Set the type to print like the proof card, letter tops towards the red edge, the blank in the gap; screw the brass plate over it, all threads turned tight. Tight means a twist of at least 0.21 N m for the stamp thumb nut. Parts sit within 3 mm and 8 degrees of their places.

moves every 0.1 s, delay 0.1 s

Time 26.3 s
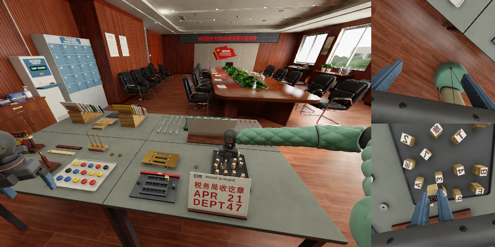C529 R567659400499600500599501485015e669564335 L366616325500600500596500529110e313555210

R458499495500481500500
R458499495500481500500
R457498494500481501500e468500530
R458498494500481501500e467499529
R458498495501481500500e465500529
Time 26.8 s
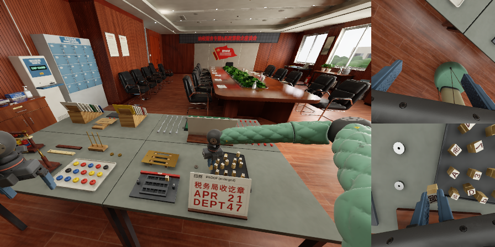C529 R547659398500600500599500517015e655564349 L366616325500600500596500529110e313555210

R458499495501481500500e464502528
R457498495500481501500
R458498495500481501500
R458499495500480500500
R458499495500480500500e457500525
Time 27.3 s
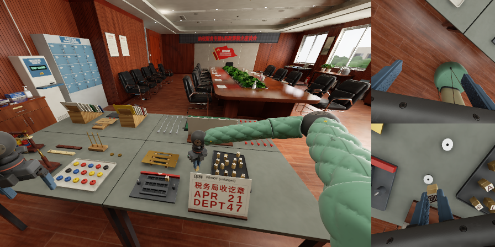C529 R522659395499600500585500553015e638565362 L366617325500600500596500529110e313555210

R458499495500481500500
R458498495500481501500
R459499495500481501500
R460499495501481501500
R459499495501481500500
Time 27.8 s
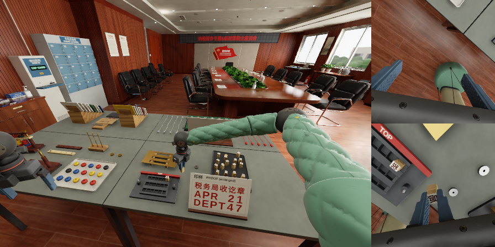C529 R499659393500600500561501579015e619566372 L366617325500600500596500529110e314555209

R459499495500481500500e453502516
R458500495500481500500e454502514
R459502496500481501500e455504512 Le500499507
R463504496500483501500
R468507495500485500500
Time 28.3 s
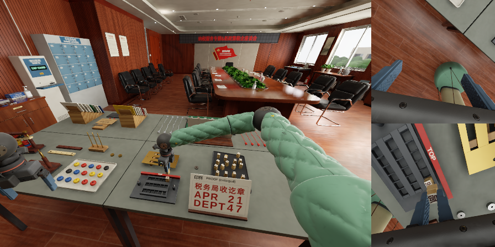C529 R477661390500600500529500596015e597567379 L366618325500600500596500529110e314555210

R477506497501490500500
R488508498501494501500
R497505499
hold
R502498499500500500500
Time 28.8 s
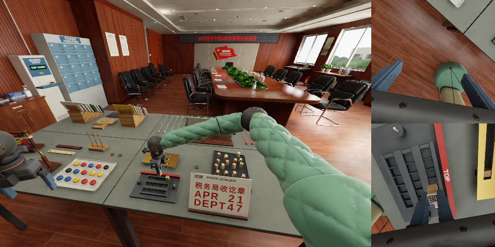C529 R466664389499600500513500599015e587569381 L367617325500600500596500529110e314555210

hold
R501500500
R501511500
R501522500
R501524500
